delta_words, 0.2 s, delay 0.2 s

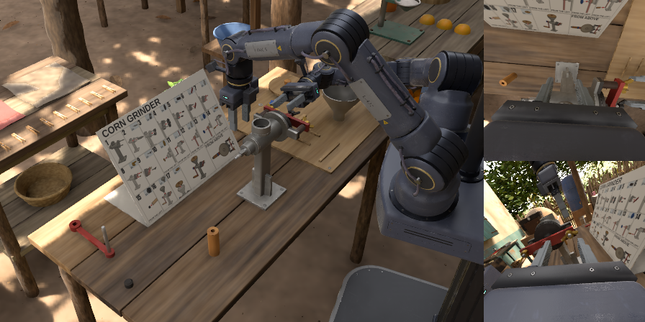R 114 845 1269, -62 0 -78, -73 35 58, 52. L -12 812 1144, 0 100 0, 62 0 79, 43. Base. Camera 1856, 0 64 77, 100 1 0

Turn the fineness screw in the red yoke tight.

R right 12 down 27 near 10 tipaway 0 close 1 B500500500
